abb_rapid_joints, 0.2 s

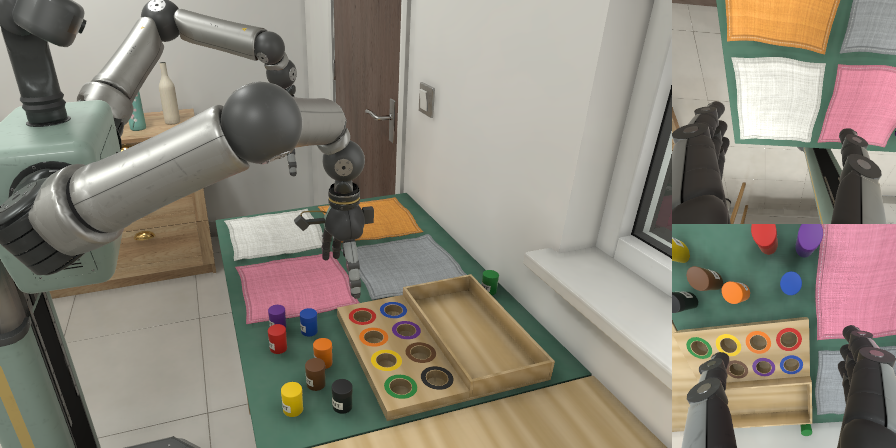R joints 118 21 -118 97 -70 24 75, 543 -112 156, 0 0 -100, 2 100 0, 126, tips 0 -75 145, 23 73 147, 0 73 147, -23 73 147. L joints -36 136 36 102 -71 32 -134, 519 356 227, 0 0 -100, 0 -100 0, 126, tips 0 76 145, 23 -74 147, 0 -74 147, -23 -74 147. Torso joints 677. Base. Camera 298 -966 721, 23 86 -46, 96 -27 -2
T_ROB_R: MoveAbsJ [118.4,21.3,-118.2,97.4,-69.8,23.9,74.9], vmax, fine, tool0;
T_ROB_R: g_MoveTo 126.1;
T_ROB_R: Set_thumb [0.0,-75.2,145.1];
T_ROB_R: Set_index [23.0,73.5,146.8];
T_ROB_R: Set_middle [0.0,73.5,146.8];
T_ROB_R: Set_ring [-23.0,73.5,146.8];
T_ROB_L: MoveAbsJ [-36.4,136.1,35.7,102.2,-70.9,32.2,-134.2], vmax, fine, tool0;
T_ROB_L: g_MoveTo 126.1;
T_ROB_L: Set_thumb [0.0,75.7,144.9];
T_ROB_L: Set_index [23.0,-74.1,146.5];
T_ROB_L: Set_middle [0.0,-74.1,146.5];
T_ROB_L: Set_ring [-23.0,-74.1,146.5];
Set_torso [677.2];
Set_base [0.0,0.0,0.0];

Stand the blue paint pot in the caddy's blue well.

T_ROB_R: MoveAbsJ [117.7,21.8,-117.3,99.3,-70.0,22.6,79.0], vmax, fine, tool0;
T_ROB_R: g_MoveTo 117.6;
T_ROB_R: Set_thumb [0.0,-67.2,145.1];
T_ROB_R: Set_index [23.0,65.5,146.8];
T_ROB_R: Set_middle [0.0,65.5,146.8];
T_ROB_R: Set_ring [-23.0,65.5,146.8];
